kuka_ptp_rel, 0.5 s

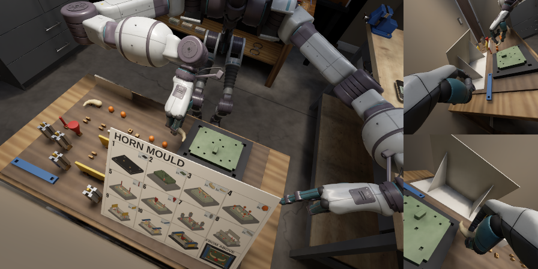R joints 122 46 -79 125 -133 97 -95, 724 -121 906, 11 -3 -99, 97 -22 12, 5, tips 21 40 153, 23 78 154, 9 55 79. L joints 119 40 -59 55 109 -85 -59, 929 302 954, 3 -14 -99, -26 96 -14, 0, tips 44 -96 117, 40 -136 150, 8 -50 80. Torso joints 270. Base. Camera 1135 -41 1494, -57 1 -82, -16 98 13

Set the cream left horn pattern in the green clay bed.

R: PTP_REL {A1 3.56, A2 -15.06, A3 -4.20, A4 -6.28, A5 0.83, A6 4.61, A7 8.15}
R: GRIP(0.0)
L: PTP_REL {A1 0.10, A2 0.05, A3 0.02, A4 0.10, A5 0.01, A6 -0.04, A7 0.09}
SET_torso({t1 -0.9})
